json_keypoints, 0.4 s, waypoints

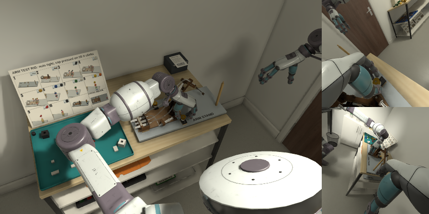R 805 -449 222, 0 1 -100, 9 100 1, 119, tips 21 -14 152, 30 130 154, 6 130 155. L 740 10 63, 0 0 -100, -1 100 0, 26, tips 24 -32 153, 34 -78 154, 8 -79 154. Base. Camera -36 240 1015, 66 -9 -75, -10 -99 4
{"right": {"points": [804.8, -450.3, 341.9, 798.8, -518.7, 221.4, 811.1, -380.2, 222.4], "thumb": [21.3, -13.6, 151.9], "index": [29.9, 129.6, 153.6], "middle": [5.8, 130.3, 154.5]}, "left": {"points": [739.7, 10.6, 182.6, 739.9, 33.4, 62.5, 740.4, -12.8, 62.6], "thumb": [23.9, -31.9, 153.1], "index": [33.7, -77.9, 153.9], "middle": [8.2, -79.0, 153.7]}, "base": [0.0, 0.0, 0.000]}

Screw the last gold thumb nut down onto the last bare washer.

{"right": {"points": [803.9, -450.6, 342.2, 798.0, -519.0, 221.7, 810.3, -380.6, 222.6], "thumb": [21.2, -13.5, 151.9], "index": [30.0, 129.5, 153.6], "middle": [5.7, 130.2, 154.5]}, "left": {"points": [741.0, 10.3, 182.3, 729.1, 28.9, 62.2, 753.6, -9.3, 62.4], "thumb": [22.9, -34.7, 153.0], "index": [33.7, -78.5, 153.9], "middle": [8.0, -78.7, 153.7]}, "base": [0.1, -0.2, 0.000]}
